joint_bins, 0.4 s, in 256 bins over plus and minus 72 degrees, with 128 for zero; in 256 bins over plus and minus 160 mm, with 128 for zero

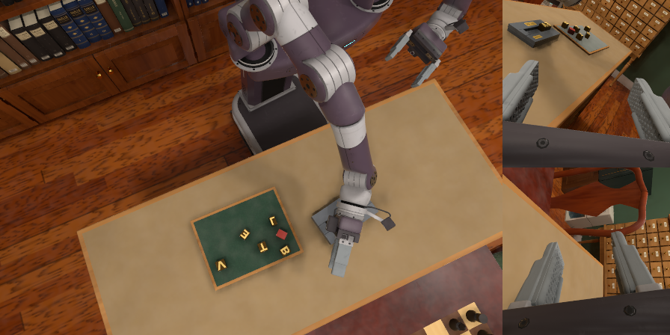R joints -7 32 58 53 65 -56 60, 647 -286 125, 70 -67 -24, 13 -21 97, 51. L joints 46 -6 85 91 -115 -89 -152, 299 144 152, 36 -93 -8, -87 -36 33, 94. Torso joints 655. Base. Camera 546 -451 959, -24 12 -96, 48 88 -1

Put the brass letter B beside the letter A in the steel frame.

141 120 133 140 73 143 55 139 128 129 127 128 128 128 127 255 129 128 128 128
